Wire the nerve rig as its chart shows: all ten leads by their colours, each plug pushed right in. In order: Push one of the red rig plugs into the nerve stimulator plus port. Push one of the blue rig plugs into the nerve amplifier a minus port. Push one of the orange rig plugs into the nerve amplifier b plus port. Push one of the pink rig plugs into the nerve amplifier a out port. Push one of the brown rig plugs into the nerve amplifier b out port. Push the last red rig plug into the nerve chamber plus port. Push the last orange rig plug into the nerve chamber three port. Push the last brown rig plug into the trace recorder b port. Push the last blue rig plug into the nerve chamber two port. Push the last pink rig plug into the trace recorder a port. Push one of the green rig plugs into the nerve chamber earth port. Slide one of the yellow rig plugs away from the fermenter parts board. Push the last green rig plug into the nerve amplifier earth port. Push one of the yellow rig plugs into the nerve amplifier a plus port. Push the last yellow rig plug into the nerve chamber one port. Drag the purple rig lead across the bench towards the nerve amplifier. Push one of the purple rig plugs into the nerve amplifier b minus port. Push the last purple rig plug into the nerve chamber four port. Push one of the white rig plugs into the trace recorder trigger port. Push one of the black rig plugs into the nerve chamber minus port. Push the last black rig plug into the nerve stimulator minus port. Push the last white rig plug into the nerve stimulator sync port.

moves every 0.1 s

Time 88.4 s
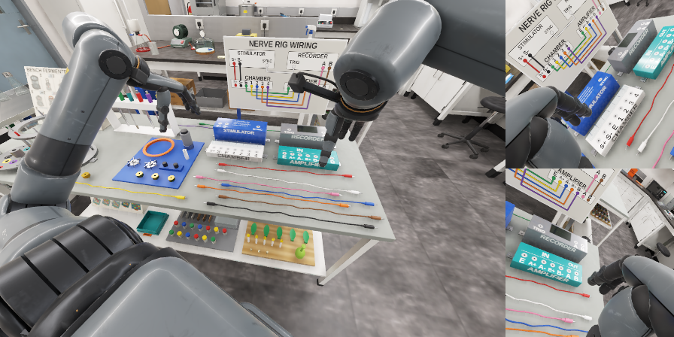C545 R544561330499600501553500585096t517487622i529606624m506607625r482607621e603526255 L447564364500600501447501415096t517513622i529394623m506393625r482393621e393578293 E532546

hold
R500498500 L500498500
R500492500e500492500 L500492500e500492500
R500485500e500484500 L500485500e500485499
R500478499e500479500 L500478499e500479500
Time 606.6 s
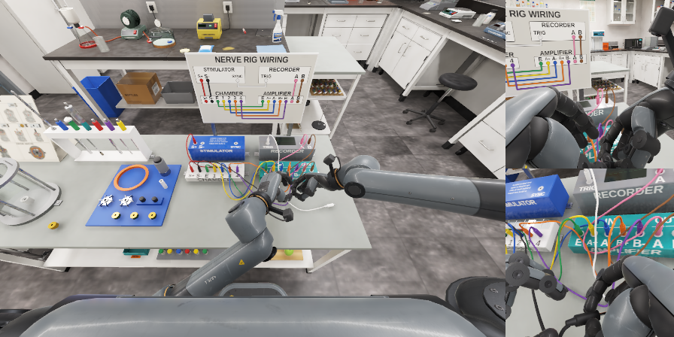C552 R535633326430560461499554584000t514536607i525555608m506545563r486543557e624549264 L527622325562575524503528404026t517475623i525431624m506432624r487460567e432623237 E500552

L506506495509492505500
L509507493510490506500e512502491
L510507493510490506500e508501501
L509507494511490507500e509501501
L509507495510491506500
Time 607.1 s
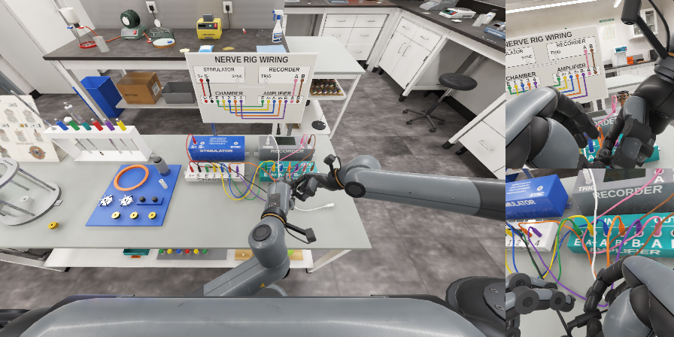C552 R536633326430560461499554584000t514536607i525555608m506545563r486543557e624548263 L531626322546575548515547413027t517475623i525431624m506432624r487460567e437624234 E500552

Rt508509495i499491495 L510510499506495503500
L508510503t500500501
L504506503501500500500t499499500
hold
hold
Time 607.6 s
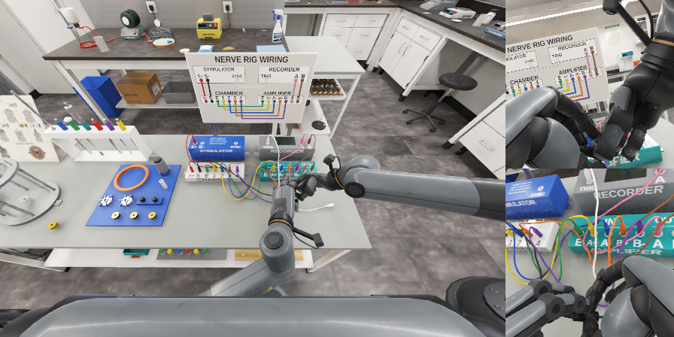C552 R535633325430560461499554584000t517535607i525555609m506545563r486543557e624549263 L533629323543573552517550415027t517475624i525431624m506432624r487460567e440624234 E500552

L500500500
Lt500496500i500502500m500502500
Lt500494500i500504500m500504500
Li500504500m500505500
Lt500495500i500504500m500499500
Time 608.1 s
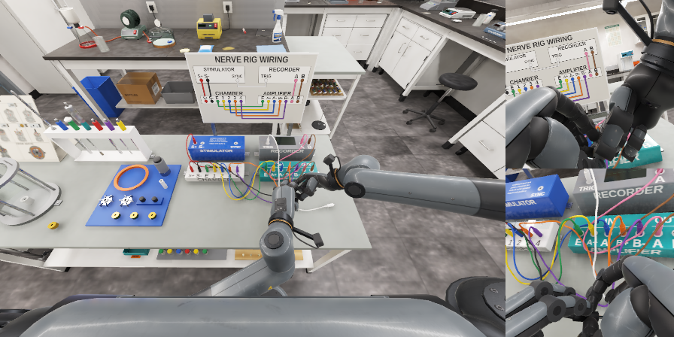C552 R535633325430560461499554584000t517535607i525555609m506545563r486543557e624549264 L533629323543573552517550415020t517471624i525435624m506434625r487460567e440624235 E500552

Lt500500499i500504500
Li500504500
Lt500501500i500505500
Li500505500
Li500505500
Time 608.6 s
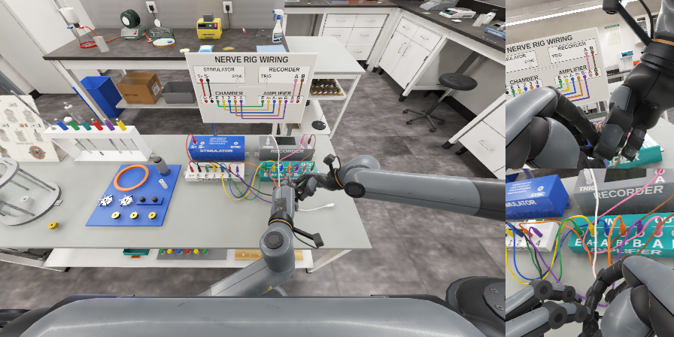C552 R535633326430560461499554584000t518535607i525555609m506545563r486543557e624549264 L533629323543573552517550415018t516472624i525442625m506432625r487460567e440624235 E500552

Rt502510495 Li500505500
Lt501492498i500503499m500503499r500500499
Lt501496500i500501500m500502500r500501500
Lt500499500m500505501r500500501
Lt501493498i500505498m500502499r500500501
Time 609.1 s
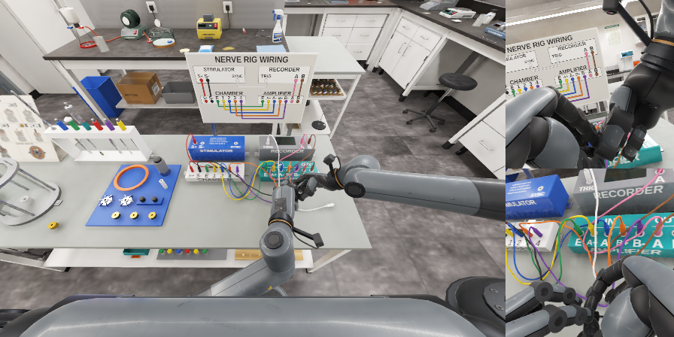C552 R535633326430560461499554584000t517535607i525555608m506545563r486543557e624549264 L533629323543573552517550415016t516471624i524443625m506434625r487460567e440624235 E500552

Lt502482494i499511496m500507497r500500498
Lt504472489i499515494m500511495r500500497
Lt504472489i499514494m500512495r500500497
Lt505473489i499515494m500512495r500500497
Lr500500497
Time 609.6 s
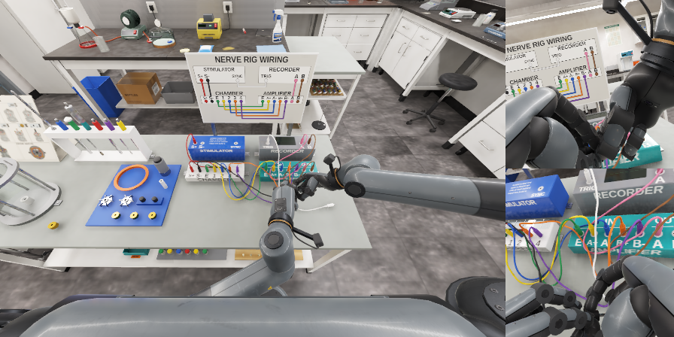C552 R535633326430560461499554584000t515535607i525555608m506545563r486543557e624548264 L533629323543574552517550415005t514464622i524447624m506437623r487460563e440624235 E500552

Rt504509496i499493496 Li499515494m500512495r500500497
Rt505508497i499494497 Lt506478491i499514494r500500497
Rt505508497i499493496 Lm500513494r500500497
Rt505509496i499491495 Li499513494
Rt505510496 Li499514494m500515493r500499498
hold
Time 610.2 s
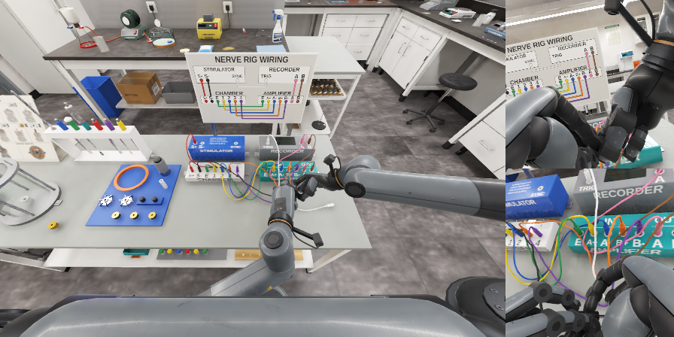C552 R536633325430560461499554584000t515535607i525555609m506545563r486543557e624549264 L533629323543573552517550415000t514459621i524450624m506437624r487459558e440624235 E500552

Lr500499499
Li499513494r500499499
Rt504507497i499493496 Lr500499499
Rt502502499i500497499 Lr500499499
Rt500499500i500501500
R500499500t500499500i500501500 Lt505479491
Rt501498500i500502499 Lt505478491i499513494m500515493
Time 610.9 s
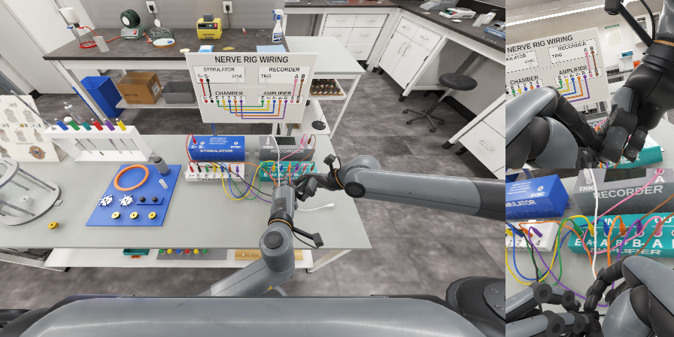C552 R536633325430560461499554584000t514534607i525557609m506545563r486543557e624548263 L533629323543573552517550415000t514459621i524450624m506438624r486457556e440624235 E500552

Rt501497500i500502499
Rt502493501i501506499m500500502r500499501
Rt503492502i501507500m500499505r500499505 Li499513494m500516492
R499499500t505492501i501506500m500498507r500499505
Ri500502500m500499507r500499505
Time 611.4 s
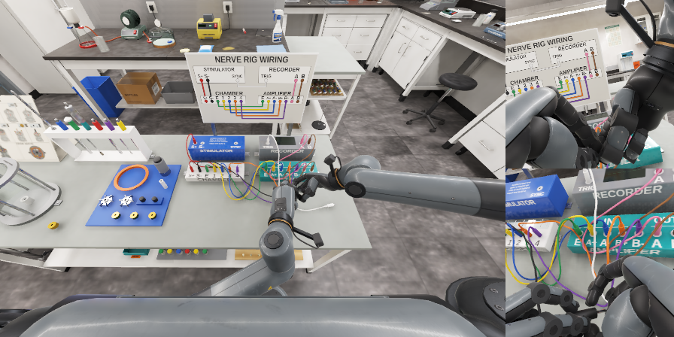C552 R536633326430560461499554584009t514529607i526565609m506544568r487542561e624548263 L533628323543573552517550415000t514459621i524452623m506438624r486457556e440624234 E500552

Rt505495501i500499500m500500506r500499505
Rt505496501r500499504
R500497501t506496501r500499503
R506492505m500500501
R513486509t505497501
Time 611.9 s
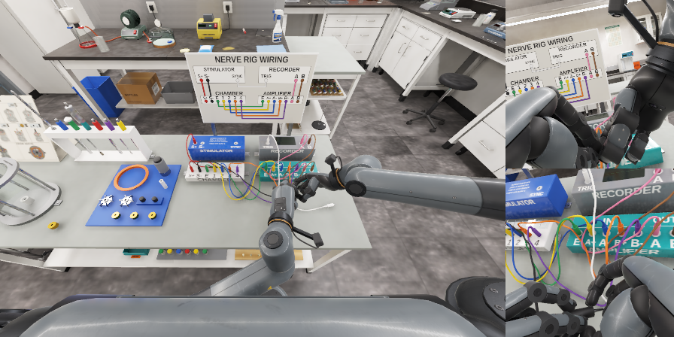C552 R536633326430559461499554584012t517526607i526564609m506544574r487540566e624548263 L533628323543573552517551415000t514458621i524452623m506438624r486457556e440624234 E500552

R517483511t504500500
R517484511t502502499
R511490506t498505499 Lt503485494i499509497m500512495
Rt496504500 Lt503486495i499508497
hold
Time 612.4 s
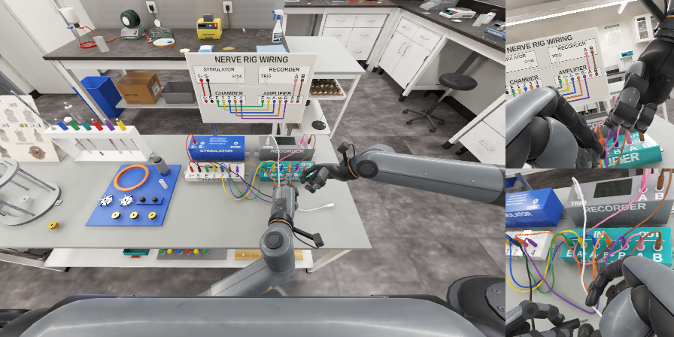C552 R543626330430560461499554584010t519527608i526564609m506543575r487540566e624544261 L533629323543573552517550415000t514460622i523453624m506438624r486457556e440624235 E500552

Rt498502500 Lt503484494i499508496
hold
R501500500500500499500
R506501501502500496500
R511503501504500493500 L498500501
